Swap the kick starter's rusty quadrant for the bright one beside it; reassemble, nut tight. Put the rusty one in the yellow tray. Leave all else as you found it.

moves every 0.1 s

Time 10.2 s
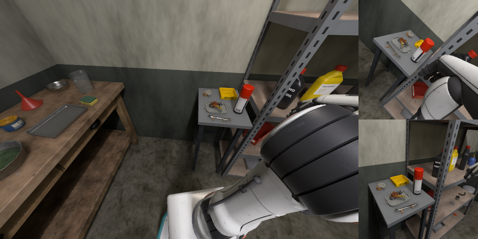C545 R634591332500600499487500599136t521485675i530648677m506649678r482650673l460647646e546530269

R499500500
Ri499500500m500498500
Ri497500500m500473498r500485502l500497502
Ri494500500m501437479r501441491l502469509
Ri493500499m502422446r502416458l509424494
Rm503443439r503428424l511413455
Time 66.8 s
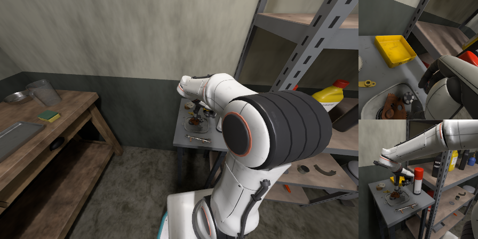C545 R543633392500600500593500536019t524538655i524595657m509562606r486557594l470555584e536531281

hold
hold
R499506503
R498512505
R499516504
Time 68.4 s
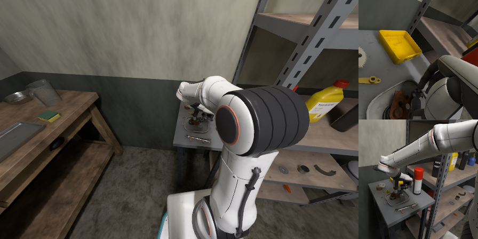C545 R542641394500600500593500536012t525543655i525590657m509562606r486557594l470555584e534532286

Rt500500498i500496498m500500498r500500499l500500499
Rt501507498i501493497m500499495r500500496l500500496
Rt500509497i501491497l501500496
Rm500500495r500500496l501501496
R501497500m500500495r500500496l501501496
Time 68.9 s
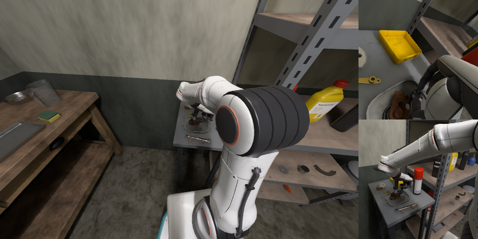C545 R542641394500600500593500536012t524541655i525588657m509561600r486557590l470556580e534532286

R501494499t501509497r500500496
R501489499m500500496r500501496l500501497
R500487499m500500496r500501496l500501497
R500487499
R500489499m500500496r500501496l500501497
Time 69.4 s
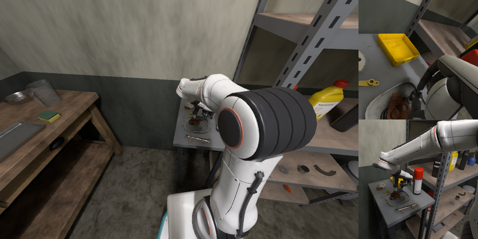C545 R542636394500600500593500536012t524541655i525588657m509561594r486558584l470557575e535532284

R501493500
Rm500501497r499501497l500501498
hold
R500499499m500502498r499502498l500501499
R500499500500501500500
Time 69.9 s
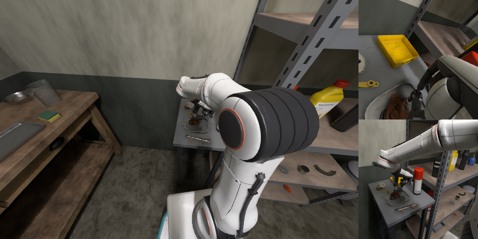C545 R542634394500600500593500536013t524541655i525588657m509563589r486560580l469559572e535532284

R501499507500505500500
R502499515501510500500
R503500522500514500500
R503500526500516500500
R503500528500518500500
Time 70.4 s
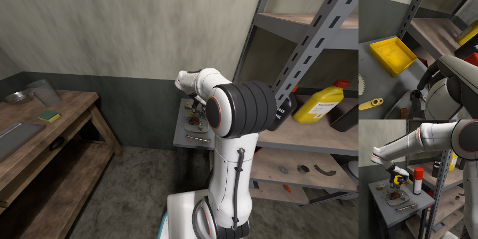C545 R543634405500600500599500513014t524541655i525588657m509564589r485560580l469559572e532536297

R504501527501518500500
R504505525501516500500
R503510522501514500500
R502517514500509500500
R501520504
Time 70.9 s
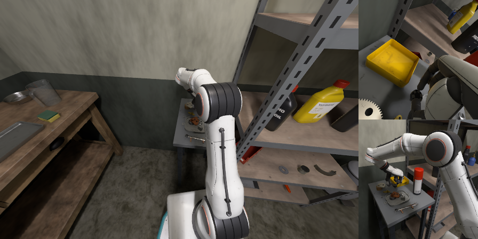C545 R544640416500600500599500488013t524541655i525588657m509564589r485560580l469559572e529546316

R500515499501500500500
R500508499
R500503499
R501501499t500507498i501493497
Rt500502499i500498499
Rt500499500i500501500
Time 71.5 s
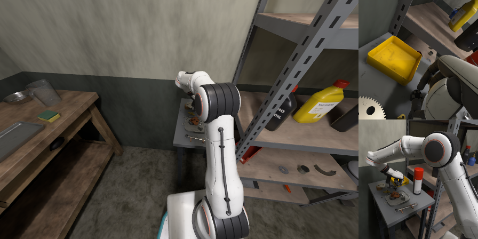C545 R544644416501600501599500488014t524541655i525588657m509564589r485560580l469559572e529547318

Rt500498500i500502500
Rt500497500i500503500
Ri499505500m500499505r500499502l501498503
Rt500500499m500499508r500499505l500499505
Rt500501500m500499508r501496507l501497508
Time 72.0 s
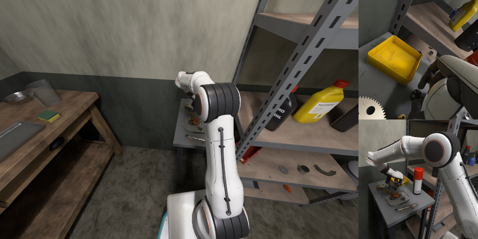C545 R544644416501600501599500488018t524538655i524592657m509563592r486560581l469558574e529547318

Rm500500509r500498508l501498507
Rt500501500m500500508r500500506l500500504
Rm500500507r500501505l501500502
Rm500500503r500500503l501500502
Ri500499499m500500502r500500503l501499503
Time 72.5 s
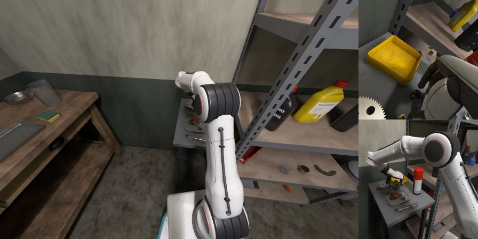C545 R544644416501600501599500488017t524540654i524594657m509562605r486558592l470556582e529547318

R500497499r500499502
R500490498
R498482496500501500500t500502500i500498500
R490481487500503500500i500498499m500500499
R481485476500505500500i500498500m500500501
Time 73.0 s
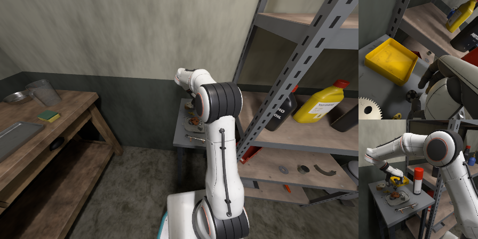C545 R542638413500600501599500486015t524541654i524592656m509562605r486557594l470556584e529545315

R475491467499507500500m499500500
R472495464499508501500t500503499i500497499m500500498r500501497l501500498
R474497467499507501500t500503500i500497500m500500501r500501500l500500501
R478497472499506500500t500501499i500498499m501500500r500501500l501500500
R484498479498505500500t500500501i500499501m500500502r500500502l500500501
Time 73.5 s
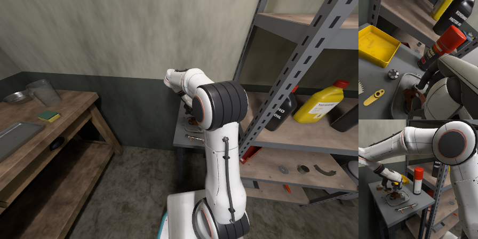C545 R528635397501600502597500474011t524544654i525590656m509561605r486558593l470556584e526540306

R490499486498503501500t500499500i500499500
R496500493t500503499i500496499m500500498r500500498l500500498
Rt500501500i500499500m500501500r499500500l500500501
Rt500503499i500497499m500500499r500500499l501500499
R501499499t500500501i500501501m500500502r500500501l500500501
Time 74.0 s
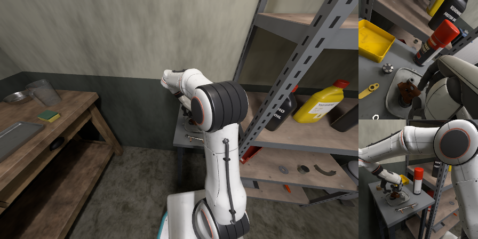C545 R526635393500600500596500471009t524545654i525588656m509562604r486557593l470556584e525540305

R501500499500500500500r500500501
R502504502499500497500
R502509504499500495500
R502515504499500495500
R501517502499500497500
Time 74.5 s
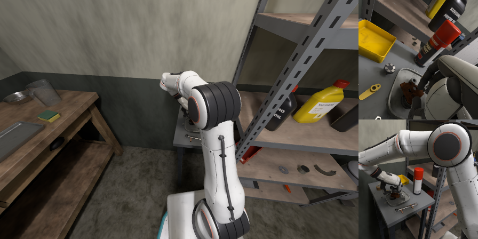C545 R526639395506600498596494471009t524545655i525589657m509561606r486557594l469556584e523542309

R501514501
R501508500
R501503498
hold
R501500499
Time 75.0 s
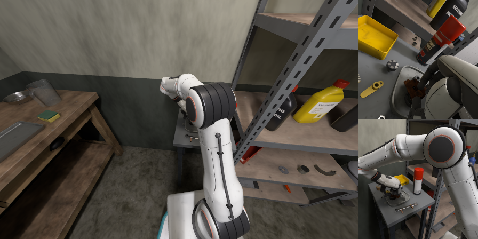C545 R527643395507600498596493471008t524545654i525589657m509561606r486557594l469556584e523544311

Rt500502500i500497500
Rt500504500i500495500
Ri500495500
Rt500499501i501495500
Rt500498500i501494499
Rt500501499i500497498m500500499r500500499l501500500
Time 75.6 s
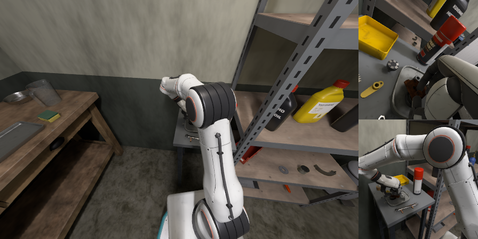C545 R527643395507600498596493471004t524547654i526583657m509561606r486557594l469556584e523544311

Rt501508497i501493496m500500496r500500496l501500497
Rt502514494i502489493m500499495l501501496
Rt502514494i503488493m500500495r500500496
Rt502515494i503487493m500500495r500500496l501501496
Rm500500495r500500496
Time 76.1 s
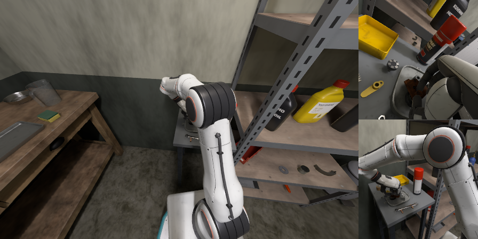C545 R527644395506600498596493471002t525548654i527582656m509561599r486557589l470557580e523544311

Rm500500496r500501496l501501497
Rm500500496r500501496l500501497
Rm500500496r500501496l500501497
Ri501487494m500500496r500501496l500501497
hold
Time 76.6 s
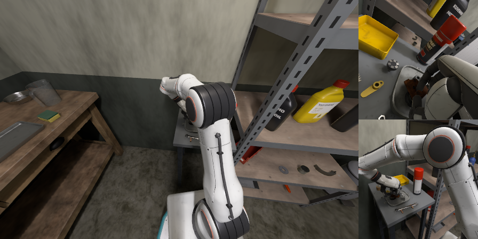C545 R527644395506600498596493471002t525549654i526582656m509561592r486558583l470558575e523544311

R501498499m500501497r499501497l500501497
R501497499
R501495499m500502498r499502498
R501494499
hold
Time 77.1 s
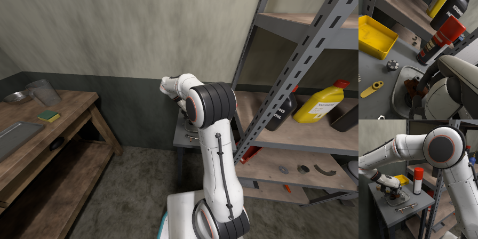C545 R527643395506600498596493471003t524549655i526582657m509563589r486560579l469560572e523544310

hold
hold
R501494499t502517491i503485491r500501500
R501491499t503519490i504484490
R501490499t503521490i504482490
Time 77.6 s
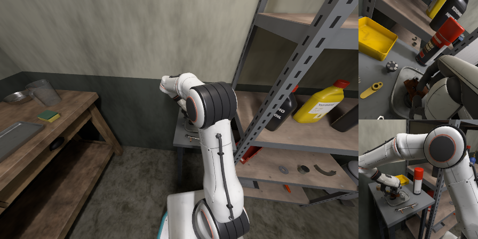C545 R527642395507600498596493471002t524549655i526582657m509563589r486561579l469559572e523543310

R501490499
R501488499i500481489
R501489499
R501492500
hold
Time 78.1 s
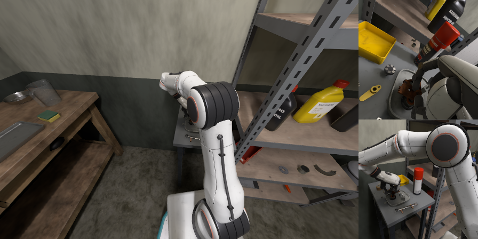C545 R527637395506600498596493471000t521552654i538578656m509563589r486561579l469559572e523543309

R501500499t508519490
hold
R501499498t510517491m500501500
R501496498t510515492i491485490
R501494498t510514493i491486491
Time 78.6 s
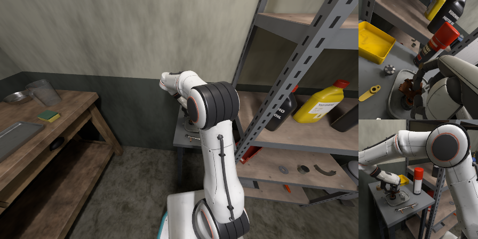C545 R527637395507600498596493471000t523550654i534580657m509564589r486561579l469559572e523542309

R501495499t509513493i492487491
R501500499t507514493i496487492
Rt503514494i498489494
Rt500513494i500490495
R502498500i501491496
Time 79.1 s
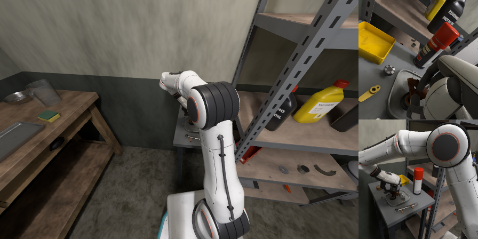C545 R527637395507600498596493471003t530549655i526581657m509564589r486561579l469559572e523542309

R507497505500496502500
R514497512500492504500
R521496517499489507500t500512494
R526495521499487509500
R528495523500486509500
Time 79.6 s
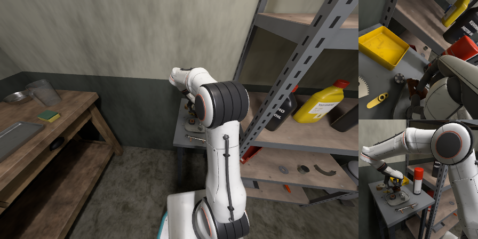C545 R535636403496600496599504489003t529549655i525582658m509564589r486561579l469559572e528541308

R528495524500485509500t500512494i502490495
R528495524500485509500
R528494524501485509500
R528494524501485509500
R528495525501485509500
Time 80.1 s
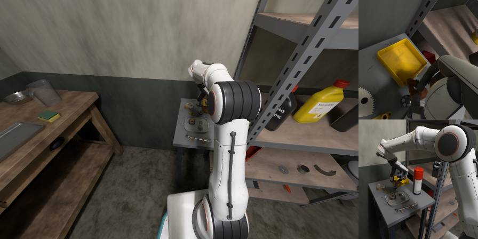C545 R549634417480597490596521517003t529549655i526582658m509564589r486561579l469559572e536542311

R527496525500486509500
R527495525500485509500
R527496524501485509500t499512495
R526498523501486508500
R520509518501490506500
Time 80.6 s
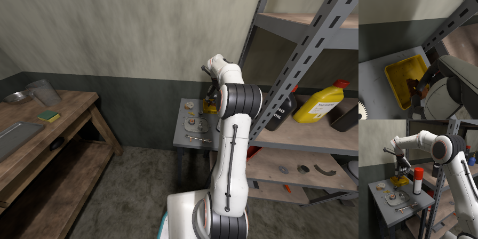C545 R562633430468593481584537541003t527549655i526582658m509564589r486561579l469559572e545549320

R512521511501494504500
R505525504
R501521501
R500515499
R500510499501500500500t500509496i502492496
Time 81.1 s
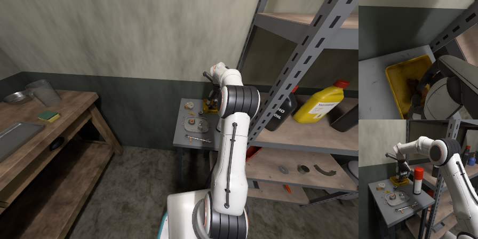C545 R564645431466592480581539544003t527549655i526582658m509564589r486561579l469559572e547553325

R500503499t500503499i501497499
Rt500499500i500501500
Rt500499500
Rt500498500i499502500
Rt500498500i499502500
Rt500495500i499507500m500499503r500499502l500499502
Rt498495499i499507499m500499508r500496505
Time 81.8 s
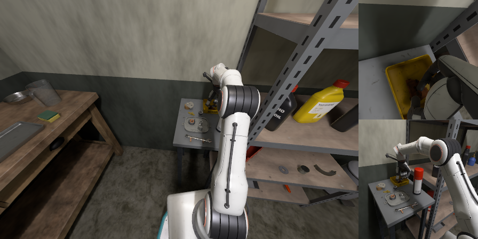C545 R564645432466592481581539544008t527545655i525585658m509564589r486561580l469559572e547553324

Rt497496499m500499508r500497509l501497507
Rt497497499i500501499m499500509r500499506l501498504
Rt498501500i500498500m499499508r500500504l501498508
R500499499t499503501m500499507r500500503
Rt500504501l501499506
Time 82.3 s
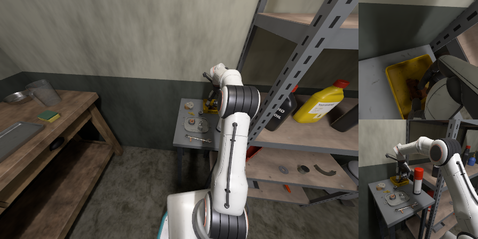C545 R564646432466592481581539544012t524542655i525590657m509562603r486557589l469556582e547553324

Rr500500503
Rt501501499i501497499r500500503
R500498499i500499500m500500501r500500503
R500490499
R499480499
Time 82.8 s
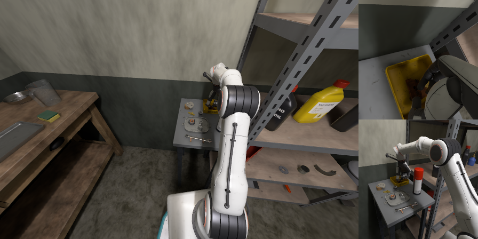C545 R564644431466592480581539544008t525545654i525588657m509562605r486557593l470555585e547552324

R495473500501500499500t500500501
R487474500501501497500
R472483502503503493500
R457494503504505490500
R450501504505506489500
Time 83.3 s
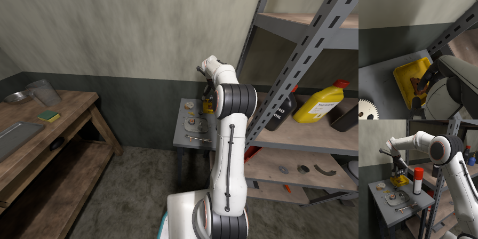C545 R553635433474596486586529541009t525545655i525588657m509562605r486557593l470555585e541549321

R450501505505506489500
R451501504505505489500
R452502504504505489500
R458501503504505490500
R466502503503504492500
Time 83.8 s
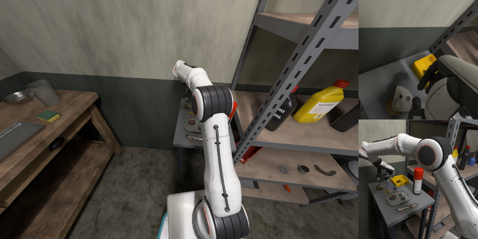C545 R529635436494600497594506534009t525545655i525588657m509562605r486557593l470555585e526552323

R476501502502502495500
R485501501501501497500
R494499500501501499500
hold
hold
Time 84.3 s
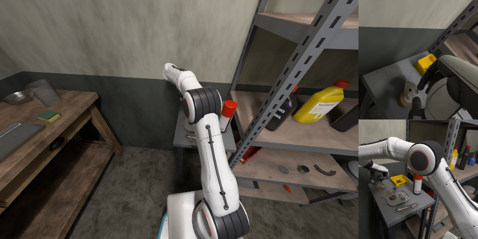C545 R521636437501600500595499531009t525545655i525588657m509562605r486557593l470555585e521555325

hold
R500505502501500498500
R499510505502500495500
R498515505501500495500
R500516502
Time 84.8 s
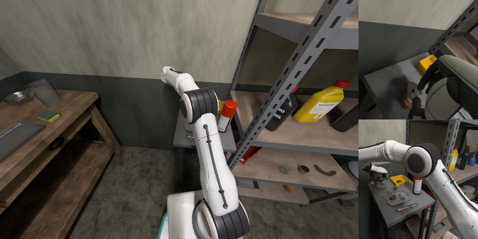C545 R521640439506600501595494531009t525545655i525588657m509562605r486557593l470555585e519557327

R501513500501500499500
R501509499
R500504499
hold
Rt500502500i501496500
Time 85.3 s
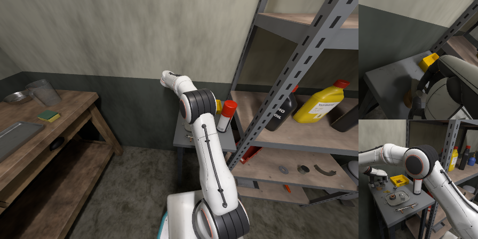C545 R521644440507600502595493531008t525545655i525588657m509562605r486557593l470555585e519558328

Rt500505500i501494500
Ri500498499
Rt500501499i500498498
Rt500502498i500497497m500500497r500500497l500501497
Ri501496498m500499495r500500496l501500496
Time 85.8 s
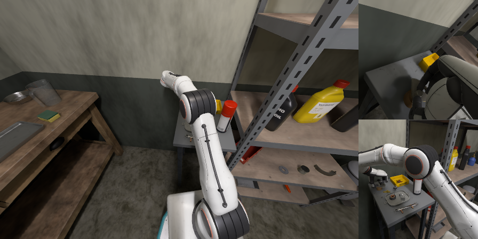C545 R521645440507600502595493531004t524548654i525584656m509562604r486557592l470556583e519558328

Rt501503499i501496499r500500496l501501496
R501496499t500503499m500500495r500500496l501501496
R501492499t500504499m500500495r500500496l501501496
R501488499i500496499r500501496
R501485499m500500496r500501496l500501497
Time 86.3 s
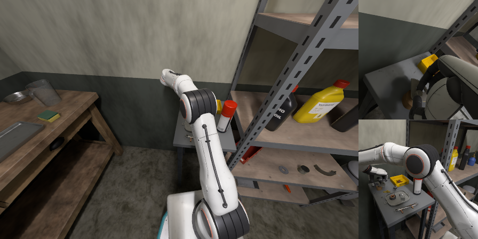C545 R521641440506600502595493531003t524548654i526584657m509561596r486558586l470557577e519558327

R501486499m500500496r500501496l500501497
R500488499t501505499i501495498m500500496r499501496l500501497
R500492499t501506498i501494497m500501496r499501497l500501497
Rt501507497i501493496
Rt501508497i502492496m500502498r500502498l500501498
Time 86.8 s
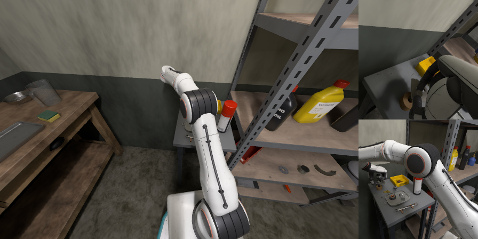C545 R521637440507600502595493531002t524549654i525583656m509562590r486559581l469559573e519557326

Rt501509496i502491496m500502498
R501499497t501510496i502490496r500502499
R502498489
R504496478
R505494466499501499500
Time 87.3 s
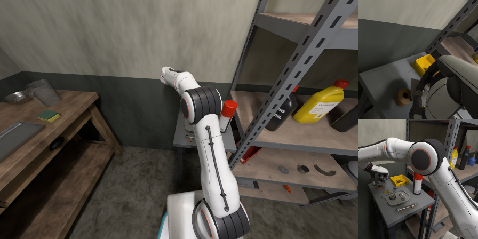C545 R522637433507600502595493531003t524549654i526583657m509564589r486561580l469559572e520553322

R506493458
R506493452499501499500
R507493450499501499500
R507493450498501499500
R507494451498501499500
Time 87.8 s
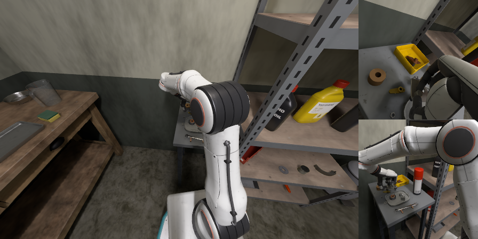C545 R525634408508600502595492530003t524549654i526583657m509564589r486561580l469559572e525539303

R506497455498502499500
R505501463
R503508479498501499500
R502512493
R501509499
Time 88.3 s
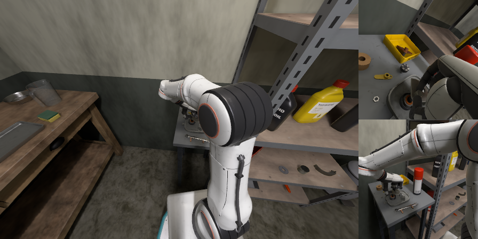C545 R527637395509600500596491528003t524549654i526583657m509564589r486561580l469559572e528535293

hold
R501498499499500500500
hold
hold
hold
R501501500500501500500
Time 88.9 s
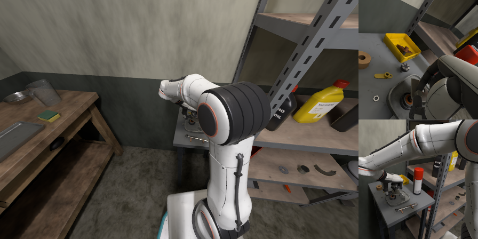C545 R527637395509600499596491528003t524549654i526583657m509564589r486561580l469559572e528535294

R500502500500502499500
R500502499
R500502499
R501502499
R501502499
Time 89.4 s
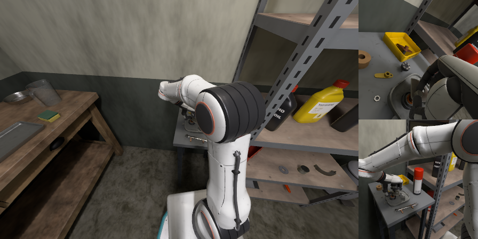C545 R527639395510599499596490526003t524549654i526583657m509564589r486561580l469559572e527536295

R501502499
R501503499
R501503499
R501503499
R501503499
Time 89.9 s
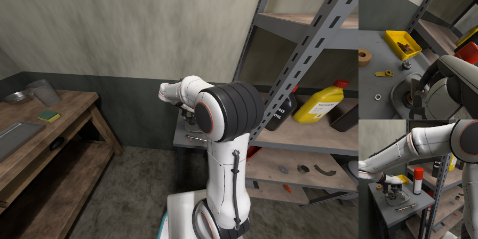C545 R527641395510599499596490527003t524549654i526583657m509564589r486561580l469559572e527536296

R501504499
R501504499
R501503499
R501502499
R501501499
